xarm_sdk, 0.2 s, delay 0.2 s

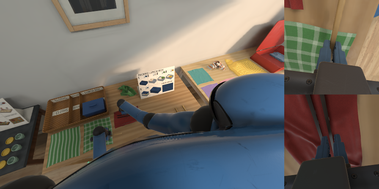R 476 15 797, 0 0 -100, 99 -17 0, 12. L 308 208 821, 0 0 -100, -100 10 0, 9. Base. Camera 94 -24 1726, 49 -18 -85, -35 -94 0
right.set_servo_cartesian([476.0, 15.4, 796.9, 180.0, 0.0, 80.3])
right.set_gripper_position(110)
left.set_servo_cartesian([308.4, 208.5, 821.2, 180.0, 0.2, -95.5])
left.set_gripper_position(84)
base.move(0.0, 0.0, 0.0)

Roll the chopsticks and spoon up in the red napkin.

right.set_servo_cartesian([476.7, 5.6, 799.5, 180.1, 0.0, 80.8])
right.set_gripper_position(137)
left.set_servo_cartesian([314.2, 200.3, 820.7, 180.0, 0.2, -95.5])
left.set_gripper_position(64)
base.move(0.0, 0.1, 0.0)
